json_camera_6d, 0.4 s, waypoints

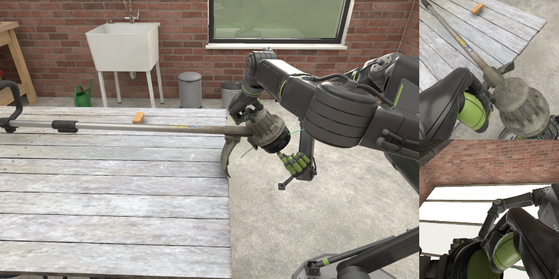R 233 48 923, -67 -65 -36, 11 39 -92, 0, tips 21 43 81, 20 34 118, 6 43 75, -10 40 66, -23 39 60. L 131 -59 878, 44 67 60, 83 -4 -56, 0, tips 21 -44 80, 17 -47 124, 6 -43 74, -10 -40 66, -22 -39 60. Camera 620, 0 -85 -52
{"right": {"position": [0.233, 0.048, 0.923], "rotation": [-0.736, 0.650, 0.187, 0.109, 0.387, -0.916], "gripper": 0.000, "thumb": [0.021, 0.043, 0.081], "index": [0.020, 0.034, 0.118], "middle": [0.006, 0.043, 0.075], "ring": [-0.010, 0.040, 0.066], "little": [-0.023, 0.039, 0.060]}, "left": {"position": [0.131, -0.059, 0.878], "rotation": [0.353, -0.742, 0.570, 0.826, -0.039, -0.562], "gripper": 0.000, "thumb": [0.021, -0.044, 0.080], "index": [0.017, -0.047, 0.124], "middle": [0.006, -0.043, 0.074], "ring": [-0.010, -0.040, 0.066], "little": [-0.022, -0.039, 0.060]}}

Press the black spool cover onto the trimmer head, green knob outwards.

{"right": {"position": [0.222, 0.033, 0.918], "rotation": [-0.747, 0.639, 0.183, 0.103, 0.384, -0.918], "gripper": 0.000, "thumb": [0.021, 0.044, 0.080], "index": [0.017, 0.044, 0.124], "middle": [0.006, 0.043, 0.075], "ring": [-0.010, 0.040, 0.067], "little": [-0.022, 0.039, 0.060]}, "left": {"position": [0.139, -0.051, 0.881], "rotation": [0.354, -0.739, 0.573, 0.823, -0.045, -0.567], "gripper": 0.000, "thumb": [0.022, -0.045, 0.080], "index": [0.016, -0.050, 0.125], "middle": [0.006, -0.043, 0.074], "ring": [-0.010, -0.040, 0.067], "little": [-0.022, -0.039, 0.060]}}
